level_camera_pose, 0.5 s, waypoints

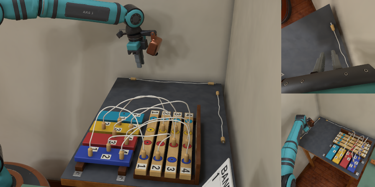R -2 526 1410, 16 98 14, 35 -19 92, 21. Base. Camera 642, 0 43 90, 100 0 0
R499632602516598514535481592021 B500500500

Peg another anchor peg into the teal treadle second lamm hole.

R496641616500597523516478596021
